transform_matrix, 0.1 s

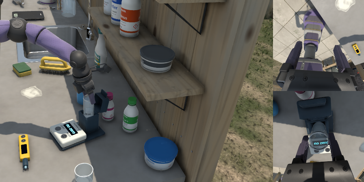R 307 -547 161, 21 -12 -97, -47 -88 1, 41. L 326 -37 308, 0 0 -100, 0 -100 0, 68. Camera -522 -1073 826, 78 32 -54, 42 -90 9
right matrix: 0.858 -0.468 0.214 0.307 -0.451 -0.884 -0.122 -0.547 0.247 0.008 -0.969 0.161; gripper: 0.041
left matrix: 1.000 0.000 -0.001 0.326 0.000 -1.000 0.002 -0.037 -0.001 -0.002 -1.000 0.308; gripper: 0.068

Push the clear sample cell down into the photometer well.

right matrix: 0.857 -0.468 0.215 0.307 -0.451 -0.884 -0.123 -0.547 0.247 0.009 -0.969 0.132; gripper: 0.037
left matrix: 1.000 0.000 0.000 0.326 0.000 -1.000 0.001 -0.037 0.000 -0.001 -1.000 0.308
